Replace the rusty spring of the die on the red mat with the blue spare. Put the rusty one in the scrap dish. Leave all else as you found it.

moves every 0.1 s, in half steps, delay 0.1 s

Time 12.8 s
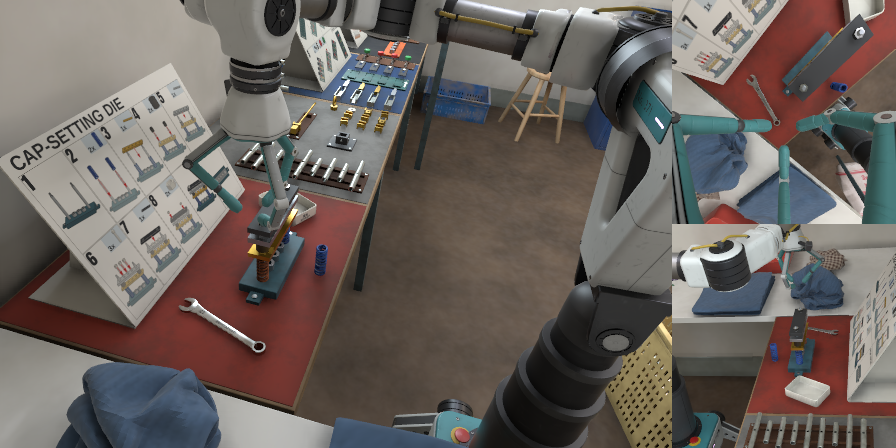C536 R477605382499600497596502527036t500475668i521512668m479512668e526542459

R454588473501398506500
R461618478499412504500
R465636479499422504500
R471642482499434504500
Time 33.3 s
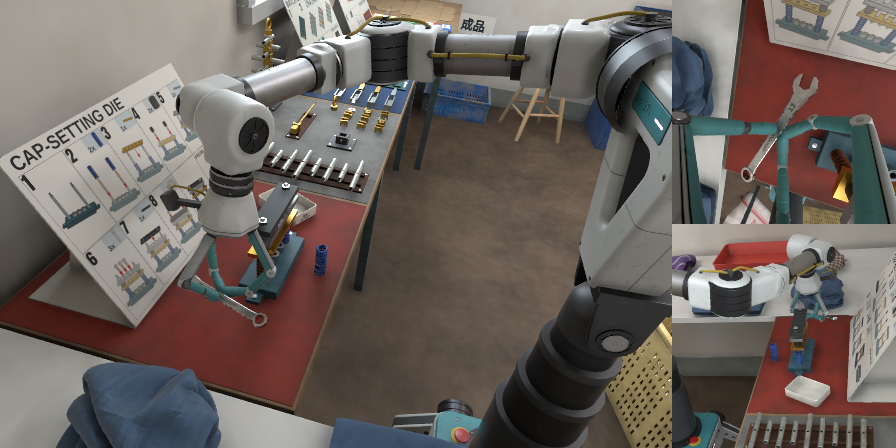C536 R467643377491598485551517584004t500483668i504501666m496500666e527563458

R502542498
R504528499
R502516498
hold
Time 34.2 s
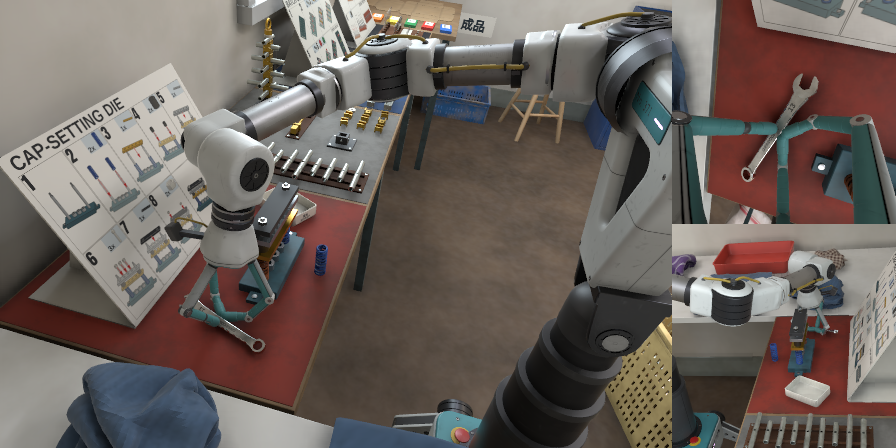C536 R467652377490598485551517584004t500484667i504502665m496501666e528566457

Rt500493499i516510501m484511501
Rt500491501i517510503m483511503
hold
hold
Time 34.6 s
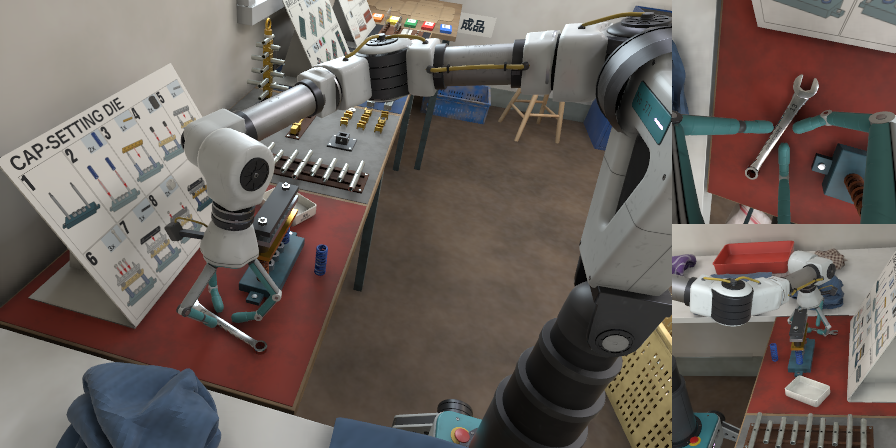C536 R467652377490598485551517584034t500476667i520512667m480512668e528566457

Rm499500500
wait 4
R502494498
R502480498
R502460498500502500500
R502426500500510498500
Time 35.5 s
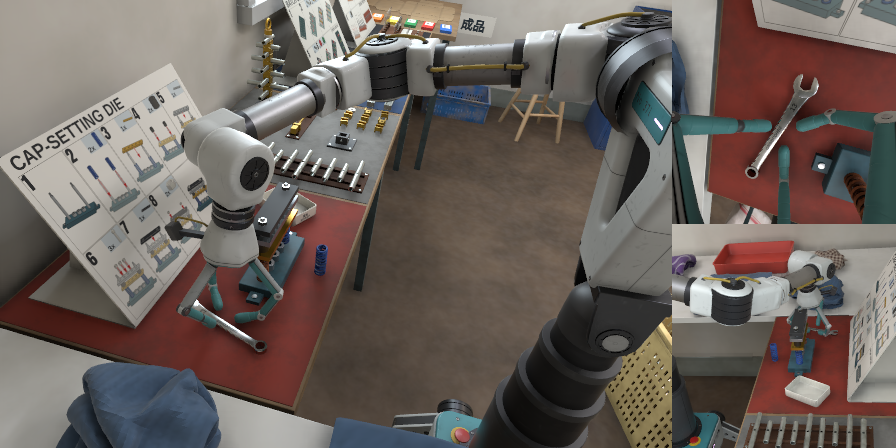C536 R467650377490598485551517584036t500475667i521512668m479512668e528565458

R505396507501524496500
R511368516500548492500
R520356526498574487500
R524374533499600484500
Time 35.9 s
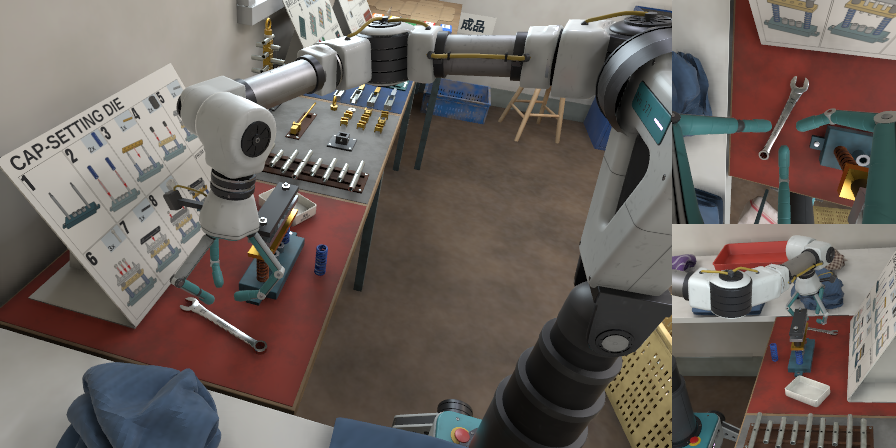C536 R468633379490599487565516574036t500475667i521512668m479512668e527556461

R529406540500620480500
R530440544502632478500
R532460547502638480500e510472524
R532470549503640482500
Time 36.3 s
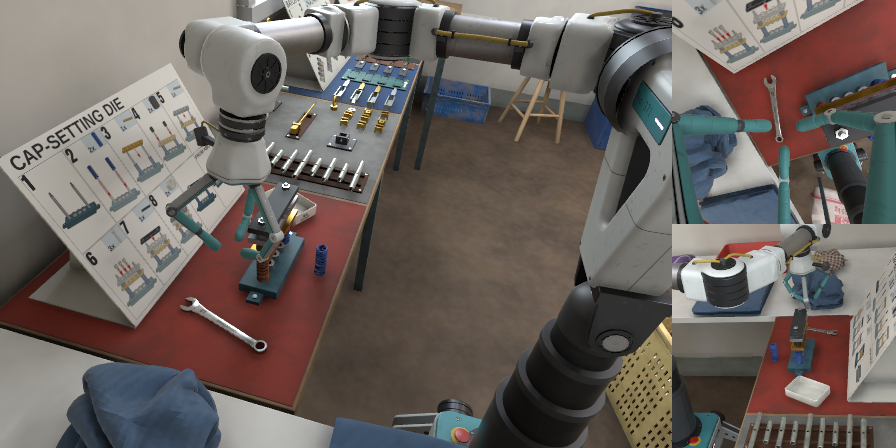C536 R473618386494599492598508516036t500475667i521512668m479512668e529549465

R534476547505640485500
R532478547507638487500
R529480542506628489500
R522490533505600493500
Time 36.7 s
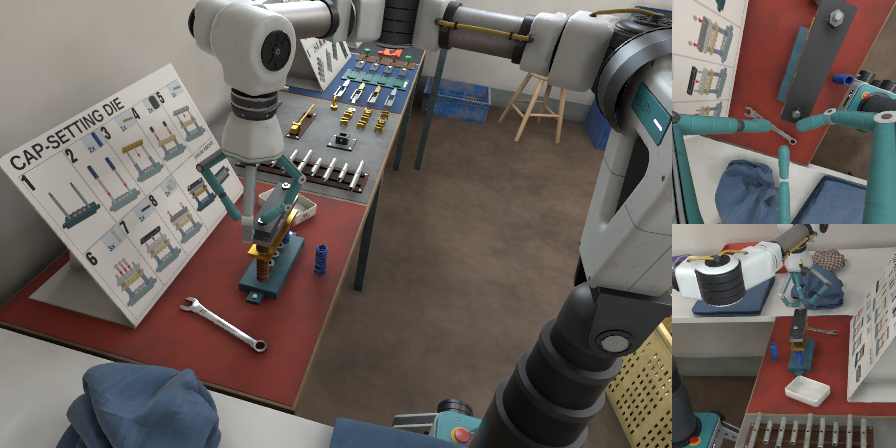C536 R478614395498600497580500441036t500475667i521512668m479512668e531545470

R514498521505568495500
R508504510503538496500
R506504503502520498500
hold
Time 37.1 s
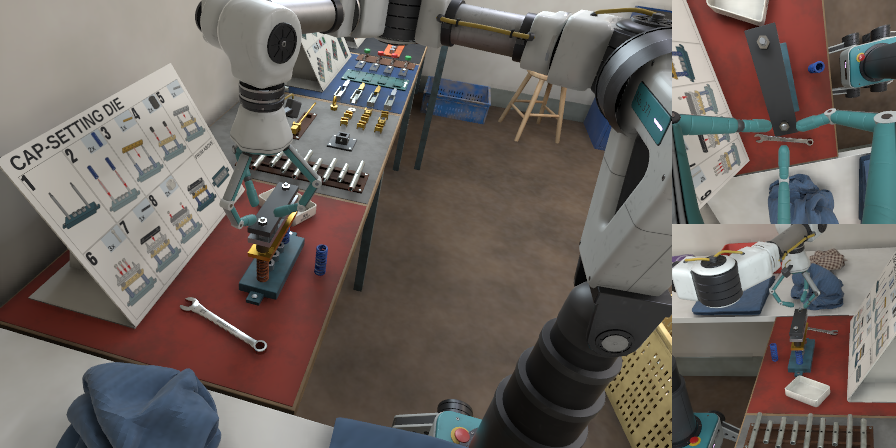C536 R481614399500600500551500414036t500475667i521512668m479512668e532545471

hold
R502498498500502500500
hold
hold
